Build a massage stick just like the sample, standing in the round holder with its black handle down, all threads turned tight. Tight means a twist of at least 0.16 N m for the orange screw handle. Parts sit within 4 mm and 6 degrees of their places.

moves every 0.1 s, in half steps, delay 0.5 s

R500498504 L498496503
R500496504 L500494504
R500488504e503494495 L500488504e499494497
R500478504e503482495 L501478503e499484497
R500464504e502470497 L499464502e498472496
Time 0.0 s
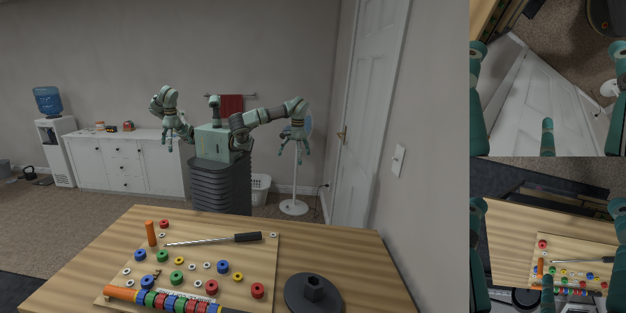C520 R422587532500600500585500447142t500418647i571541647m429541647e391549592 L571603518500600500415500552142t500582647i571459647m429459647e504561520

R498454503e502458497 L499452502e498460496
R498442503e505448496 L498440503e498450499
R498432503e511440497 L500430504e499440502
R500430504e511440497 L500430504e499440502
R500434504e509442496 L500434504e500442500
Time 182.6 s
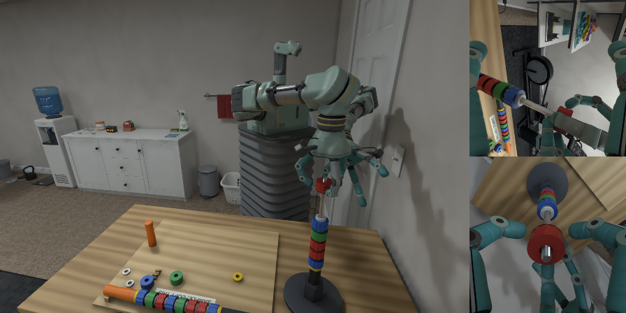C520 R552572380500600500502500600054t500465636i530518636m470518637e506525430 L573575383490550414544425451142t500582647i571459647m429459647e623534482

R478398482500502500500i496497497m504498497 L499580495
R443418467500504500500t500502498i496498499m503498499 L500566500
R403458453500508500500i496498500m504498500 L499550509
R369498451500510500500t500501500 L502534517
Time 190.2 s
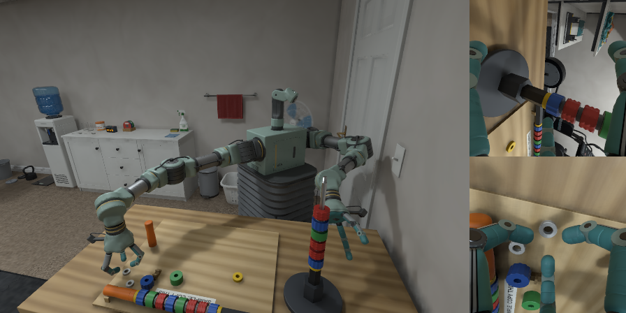C520 R399658408499600499552501586037t500474633i523513633m477514633e432598467 L574628389490550414545425451142t500582647i571459647m429459647e629586483

R494516490t500503500i495497500m505497500
R493512489t500499500i499499499m501499499
Rt500501498i496498497m504498497
Rt500503497i494498496m506497496
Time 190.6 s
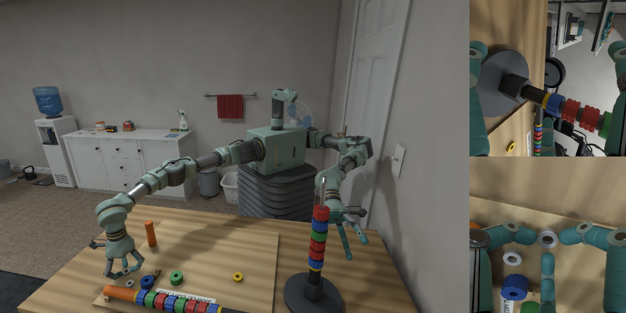C520 R399663409500600500551500586028t500477633i519511633m481511633e433599465 L574628389490550414545425451142t500582647i571459647m429459647e629586483

hold
Ri495498497m505497497
hold
R493504489 L499498495
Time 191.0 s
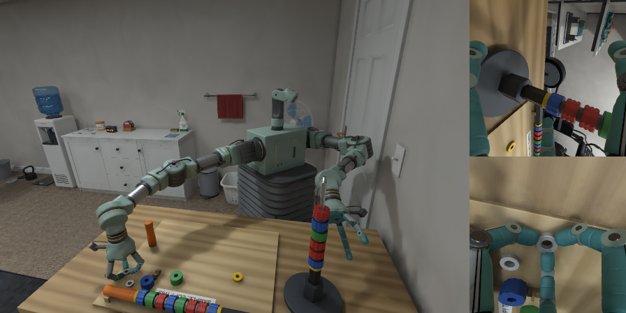C520 R399665409501600500552500586022t500479633i516508633m484509633e434599465 L574628389490550414545425451142t500582647i571459647m429459647e629586483

R492494491e486488520 L499488495e515476506
R493480489e486474520 L499474495e515462506
R494464490e486458520 L499460495e515448506
R494452490e486448520 L500448496e517438507
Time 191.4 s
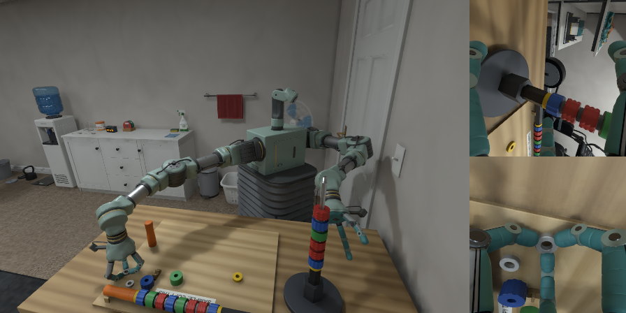C520 R399665409501600500552500586021t500480632i515508632m485509632e434599465 L573628389490550414544425451142t500582647i571459647m429459647e629586483

R493440492e485444521 L500436496e517430507
R493442492e486444520 L500436496e517430507
R493446492e486444520 L499440495e517432507
R493450489e487444518 L499446495e515434506
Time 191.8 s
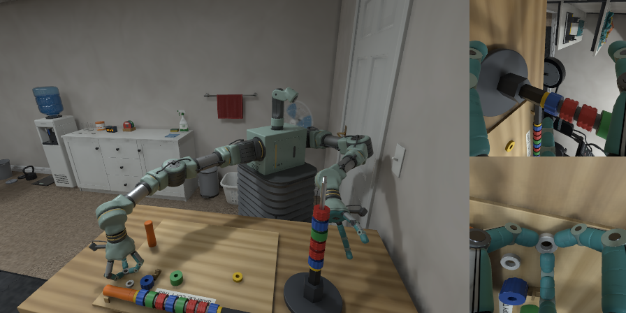C520 R398664409500600500552500586021t500480632i515508632m485508632e434598465 L573626389490550414544425451142t500582647i571459647m429459647e629584484

R493450489e487444518 L499446495e515434506
R493452489e487444518 L499448495e515436506
R493450489e487444518 L499446495e517436507
R493454489e487446518 L499448495e518436506
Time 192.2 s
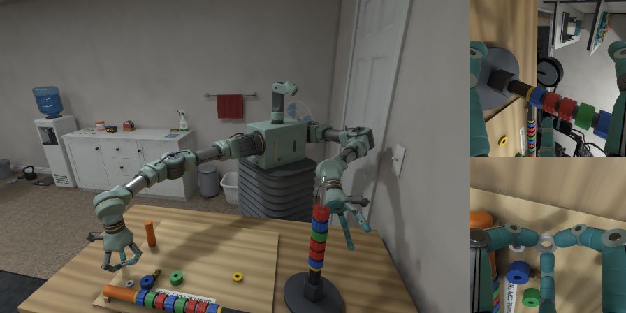C520 R399654409501600500552500586021t500480632i515508632m485508632e433589465 L574616389490550414544425451142t500582647i571459647m429459647e629575484

R493454489e487446518 L499448495e518438506
R493454489e487446518 L500448493e518436506
R493450489e486444520 L500446493e518434506
R493448489e486442520 L500444493e517434507
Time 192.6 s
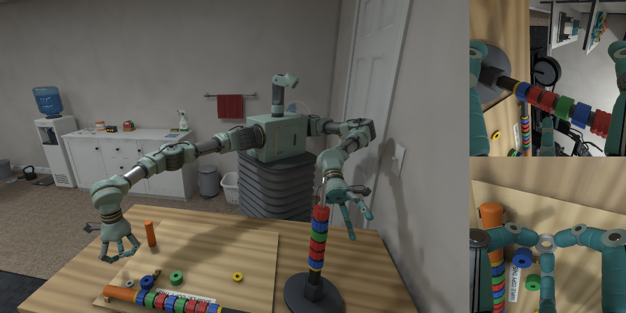C520 R399644409500600500552500586021t500480632i515508632m485508632e433578465 L574606389490550414545425451142t500582647i571459647m429459647e629564484

R493450489e486442520 L499446495e518434506
R493450489e485442521 L499444495e518434506
R493450489e485442521 L499446495e518434506
R493450489e485442521 L499446495e518434506
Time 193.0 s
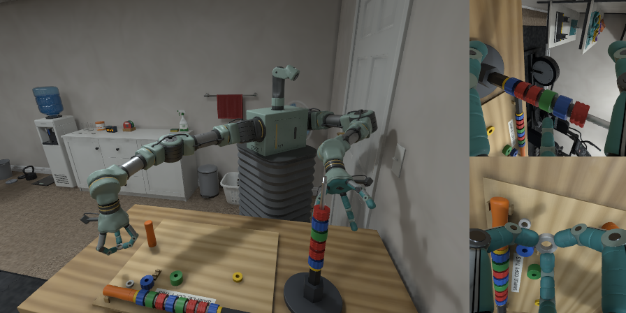C520 R399635409500600500551500586021t500480632i515508632m485508632e434569465 L573598389490550414545425451142t500582647i571459647m429459647e629555484

R493450489e485442521 L499446495e518432506
R492454491e484442523 L499448495e519436507
R492460491e485442521 L499456495e518440506
R492472491e484454523 L499468495
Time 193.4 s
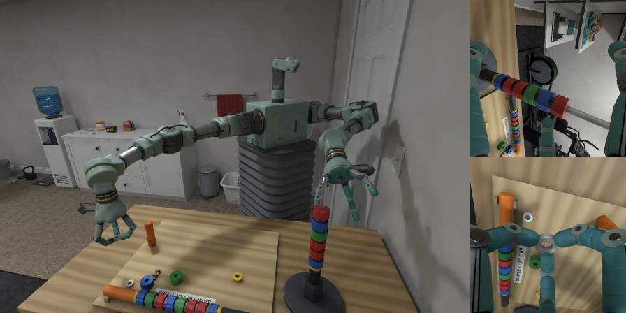C520 R399626409500600500551500586021t500480632i515508632m485508632e434560465 L574588389490550414544425451142t500582647i571459647m429459647e629546484

Re484472523 L500484493
hold
hold
hold
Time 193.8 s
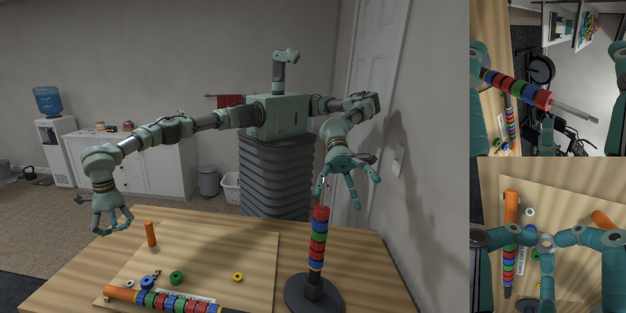C520 R398617408500600500551500586021t500480632i515508632m485508632e434551464 L573579389490550414544425451142t500582647i571459647m429459647e628537483

R493506489
hold
hold
R509492505503500499500
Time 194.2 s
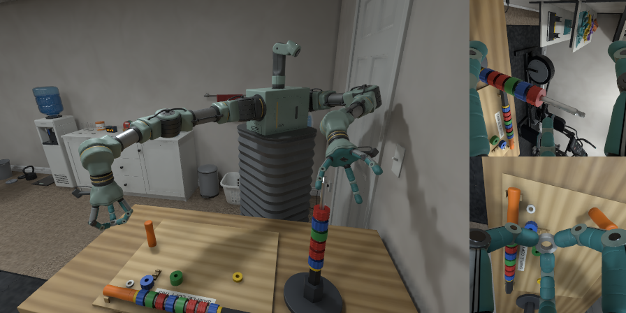C520 R398614409500600500552500586021t500480632i515508632m485508632e434548464 L574576389490550414545425451142t500582647i571459647m429459647e628534483

R528474519
R560452528503498499500e434524610
R588438528500496500500
R610434513500492500500
R625438496500488500500
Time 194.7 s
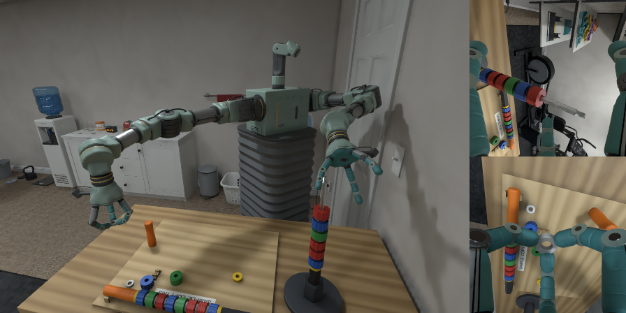C520 R398614409500600500552500586021t500480632i515508632m485508632e434548465 L573576389490550414544425451142t500582647i571459647m429459647e628534483

R633442478502486501500
R636448468503484499500
R637450464503484499500
R635452463501484498500
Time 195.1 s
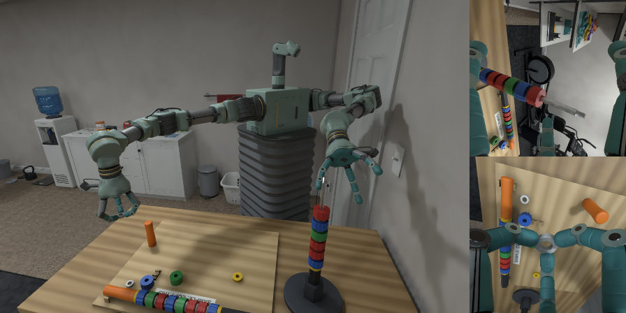C520 R408606414501600501550499586021t500480632i515508632m485508632e426550478 L573576389490550414544425451142t500582647i571459647m429459647e628534483

R634452460501484498500
R634452460501484498500
R635452458501484498500
R636452457501484498500
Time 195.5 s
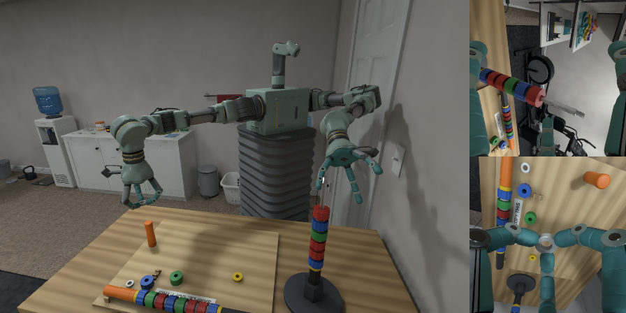C520 R428597411500600500544500590021t500480632i515508632m485508632e427548476 L574576389490550414545425451142t500582647i571459647m429459647e628534483

R636452457501484498500e549460443
R635450458501484498500
R635450458500486500500
R633448459500486500500
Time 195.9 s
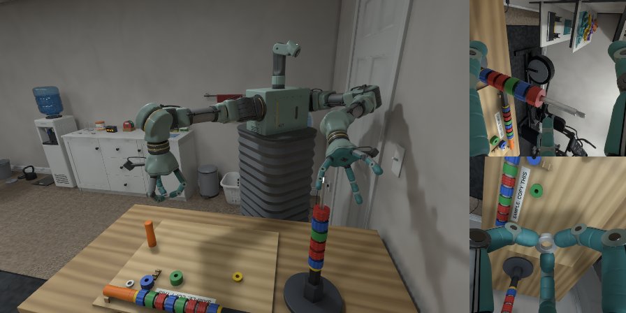C520 R447589407500600501538499593021t500480631i515508632m485508632e430545470 L573576389490550414544425451142t500582647i571459647m429459647e628534483

R635450458500486500500
R635450458501484498500
R635450458501484498500
R635450458501484498500
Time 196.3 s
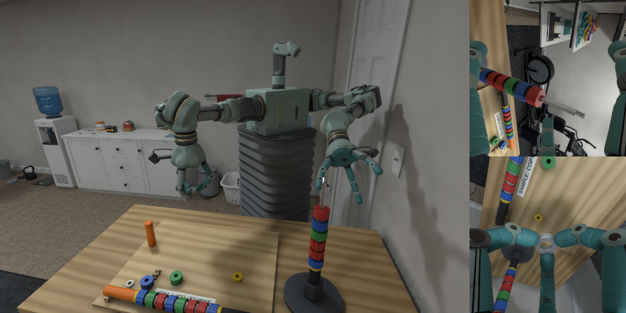C520 R468582401500600501529499596021t500480631i515508632m485508632e439540459 L574576389490550414545425451142t500582647i571459647m429459647e628534483

R635450458500484500500
R635452458500484500500 L498502492
R637454459498484499500 L495502481
R639458460498486499500 L493500468
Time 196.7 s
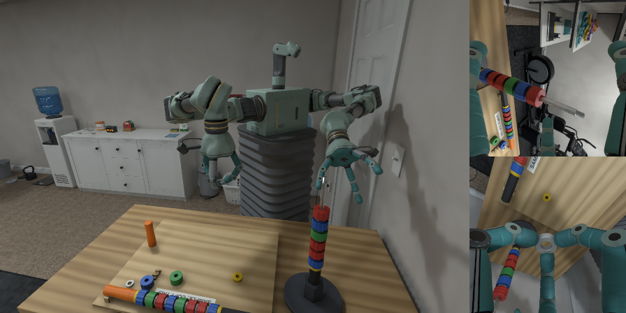C520 R491572394500600501521499598021t500480631i515508632m485508632e455531446 L574576389490550414544425451142t500582647i571459647m429459647e628534483

R640464461498486499500 L492498458
R640472461500488500500 L493496457503502499500
R633488466500490500500 L494496466
R619504470500492500500
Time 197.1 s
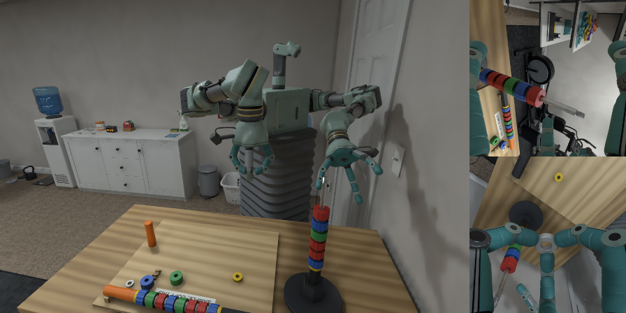C520 R510565389500600501513499599021t500480631i515508632m485508632e468525439 L574576389490550414544425451142t500582647i571459647m429459647e628534483

R597522476 L497500489500500500500
R574530480
R546528485
hold
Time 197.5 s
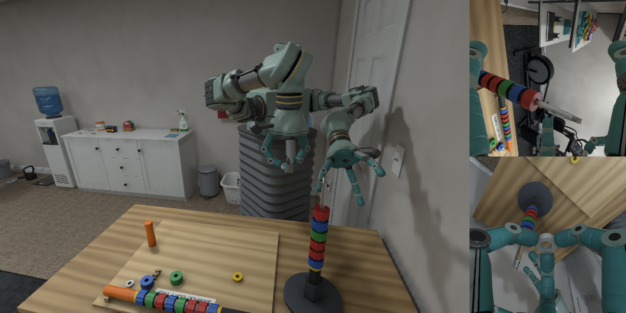C520 R531559384500600501506499600021t500480631i515508632m484508632e489520434 L573576384490550414544425451142t500582647i571459647m429459647e624535482

hold
hold
R500502496
hold
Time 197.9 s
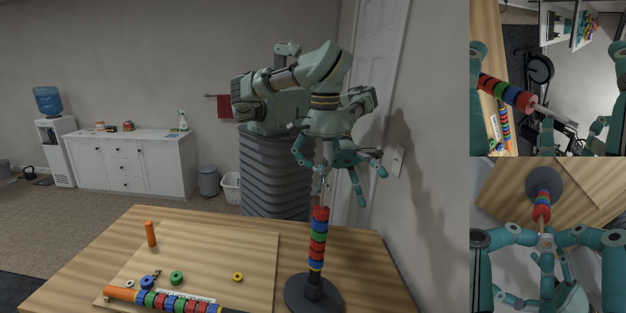C520 R548560380500600501502499600021t500480631i515508632m484508632e507520432 L573575383489550414544425451142t500582647i571459647m429459647e622534482

R503506495 L504502493
R506512494 L505502491
R506520494
R503524495
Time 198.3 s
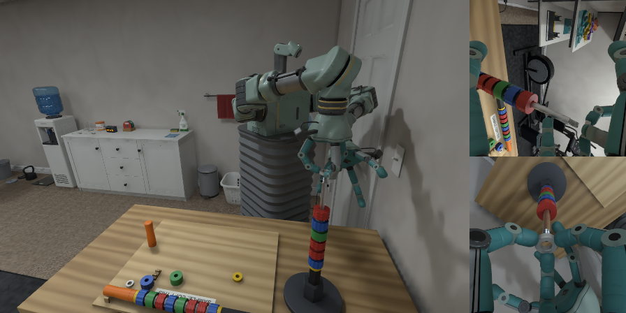C520 R551562380500600501502499600021t500480631i515508632m484508632e509521431 L572575383489550414544425451142t500582647i571459647m429459647e622534482

R500532496
R499538495
R499542495t500501500i498499499m502498499
R499542495t500499500i499500500m501500500 L499502495
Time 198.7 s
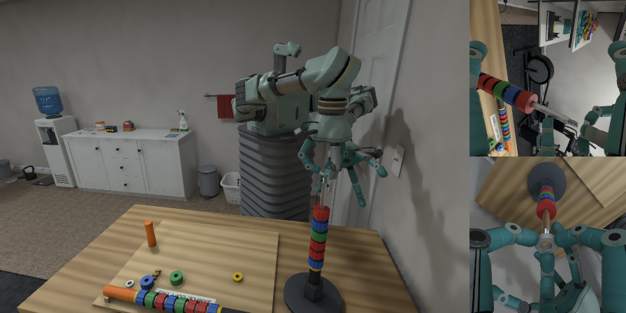C520 R552563380500600501502499600021t500480631i515508632m484508632e509522431 L573575383489550414544425451142t500582647i571459647m429459647e623534482

R500536496t500499500i501501500m499501500
R500526496t500497500i502502500m498502500
R501516494t500496500i503502500m497502500
Rt500494500i507504500m493504500
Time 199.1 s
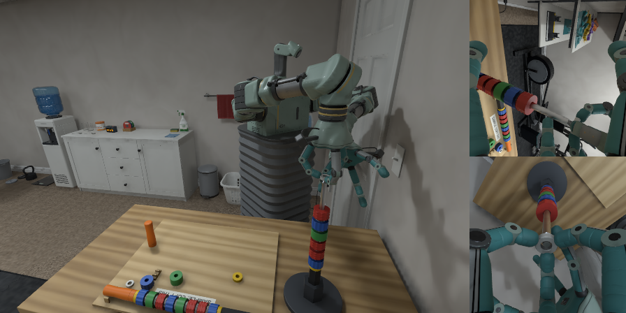C520 R552567380500600501502499600021t500480631i515508632m484508632e508524431 L573575382489550414544425451142t500582647i571459647m429459647e623534482

Rt500497500
hold
hold
R499502495t500500501
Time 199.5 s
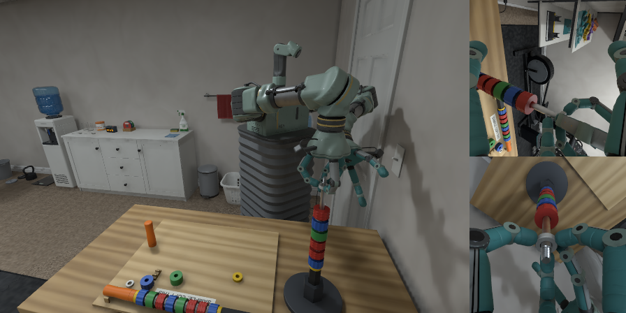C520 R552572380500600501502499600026t500477632i517509632m483510633e506527430 L573575383489550414544425451142t500582647i571459647m429459647e623534482

hold
R499490495i501501500 L499512495
R500468493 L498532492
R500434493 L499550495
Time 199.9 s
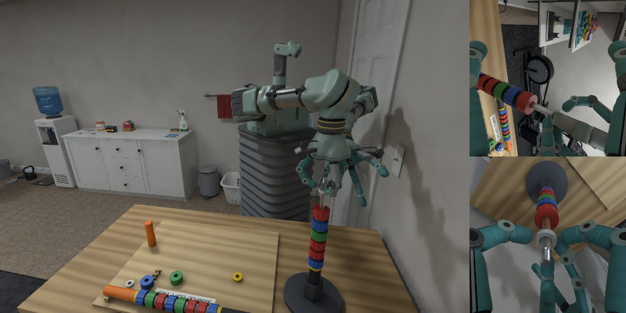C520 R552573380500600501502499600037t500473632i523513632m477513633e506528430 L573575383489550414544425451142t500582647i571459647m429459647e623534482

R499398495 L499558495
R476392498t500494501i506503503m494504503 L501548503
R436418507500498500500 L502532513
R392462514500496500500t500495501e389476512 L503518523
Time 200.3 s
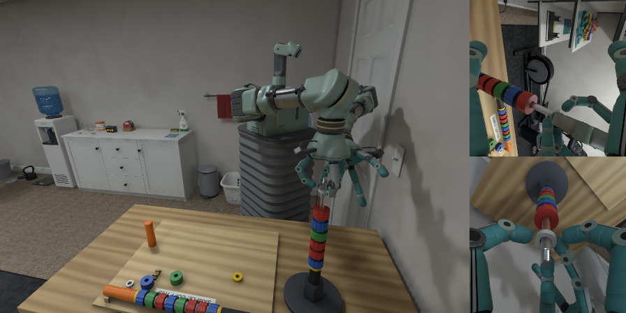C520 R552573380500600501502499600038t500473633i524513632m476513633e506528430 L573575383489550414544425451142t500582647i571459647m429459647e623534482

R361504516 L501512531505500499500
R351534518500494500500 L500516532513500498500
R355560518500494500500 L501526538525498496500
R371582520500494500500 L504538544537500496500
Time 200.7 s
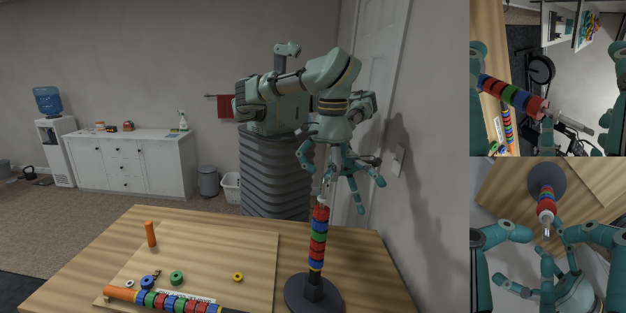C520 R551560380500600501502499600042t500471633i525515633m475514633e509520432 L573582383489550414544425451142t500582647i571459647m429459647e623539482

R384598516502494501500 L509544552545500494500
R395610513502494501500 L512544551547500495500
R399616511502492501500 L509538544542500495500
R399618511500492500500 L504528533533500496500
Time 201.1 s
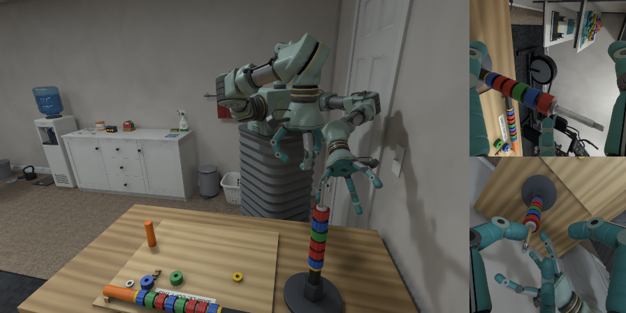C520 R534557383500600500500500600052t500467634i530517635m470517636e490518434 L574584388489552415544426449142t500582647i571459647m429459647e627539482

R396618511501492498500
R395618513501492498500
R395618513501492498500
R397618514500492500500
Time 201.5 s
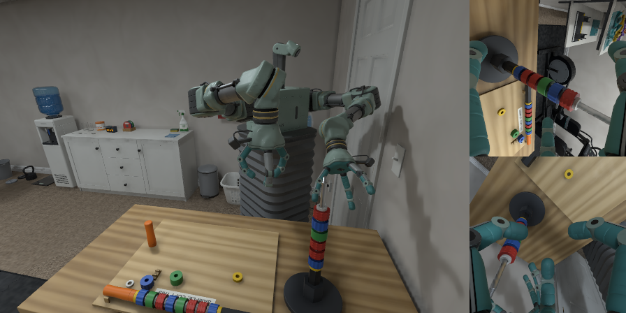C520 R512572387500600500496500600052t500467634i530517635m470517636e467530438 L575591397492570429542438434142t500582647i571459647m429459647e627533483

R398618512500492500500
R398620512 L501504494
R398620512500494500500
R398620512500494500500
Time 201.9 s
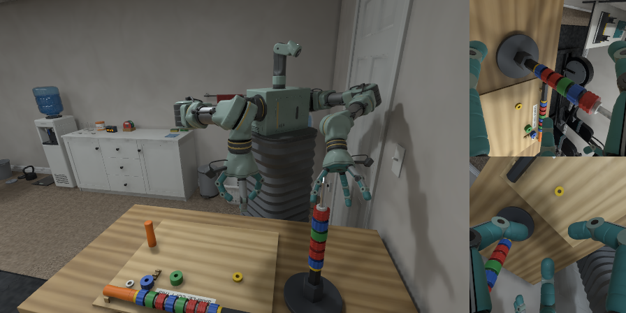C520 R498588389500600500493500600052t500467634i530517635m470517636e457538443 L575594401492577437541445427142t500582647i571459647m429459647e626532483

R397618514500492500500
R395620513500492500500
R398620512500492500500
R399622511500494500500 L500502493
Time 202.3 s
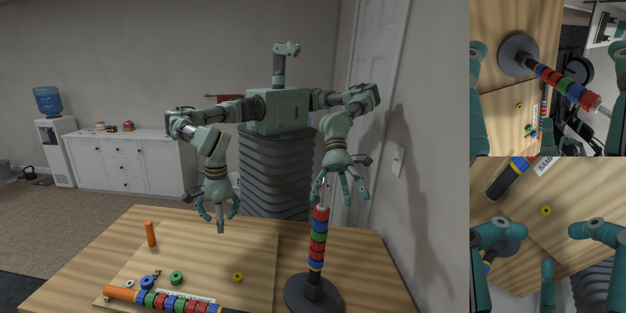C520 R483606392500600500488500599052t500467634i530517635m470517636e448545450 L575594401493578437541445427142t500582647i571459647m429459647e626532483

R402624510500494500500
R409618510
R423602509
R444578505499498502500
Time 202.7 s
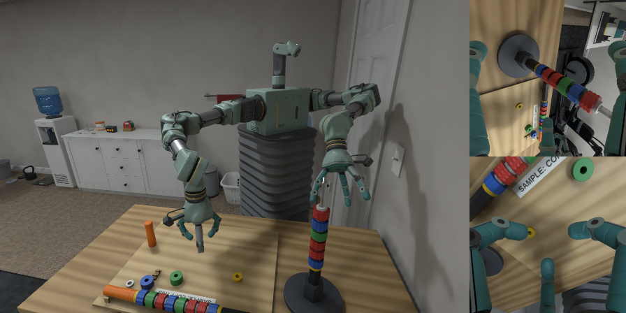C520 R465626395500600500484500599052t500467634i530517635m470517636e441552456 L575594402492578437541445427142t500582647i571459647m429459647e626532483

R465548500
hold
hold
hold
